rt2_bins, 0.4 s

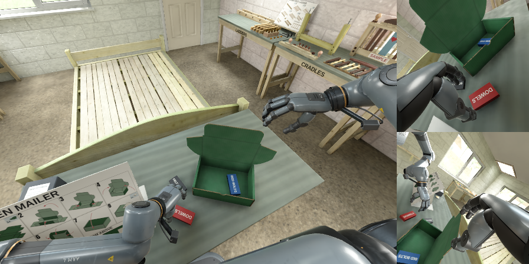R 399 -341 1151, 17 38 -91, 37 83 41, 60, tips 16 8 123, 27 85 125, 6 85 124, -16 85 121. L 336 10 878, -1 -1 -100, -79 61 0, 73, tips 17 -2 124, 28 -91 125, 6 -91 124, -17 -92 121. Base. Head -15 48. Camera 126 -20 1506, 65 -17 -74, -26 -97 0

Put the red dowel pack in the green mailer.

0 128 128 128 128 128 128 95 128 128 128 128 128 128 128 128 128 128 128 128 117 113 90 128 128 128 97 128 124 128 128 130 128 128 129 128 128 130 128 128 128 128 128 128
